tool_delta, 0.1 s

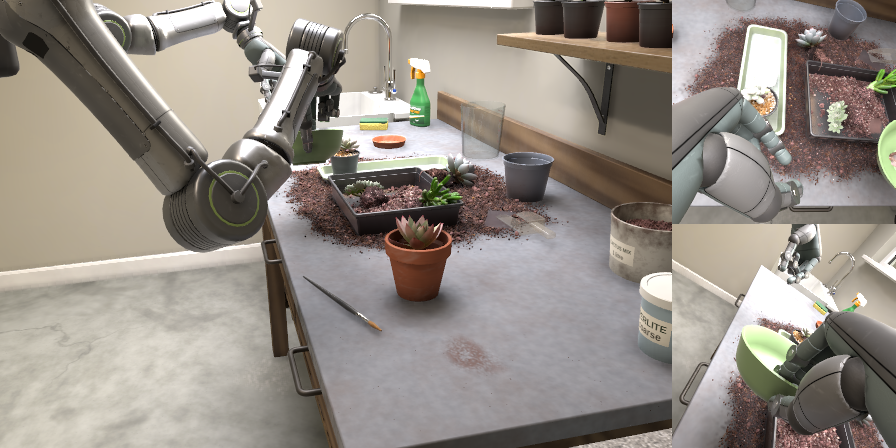R -63 267 1134, -1 97 23, -6 -23 97, 0, tips 18 47 147, 29 63 150, 8 64 149, -12 51 67, -26 49 61. L -148 233 1432, -3 71 -71, -82 -42 -38, 9, tips 18 -37 148, 19 -75 149, 8 -52 88, -12 -48 78, -25 -47 71. Camera 451, -1 36 93, 100 4 0

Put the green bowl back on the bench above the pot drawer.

R468437485500500501500t502516494i497490496m499491495r500499500l501499500 L500500500500500500499t500500500i500499500m500500500r500500500l500500500
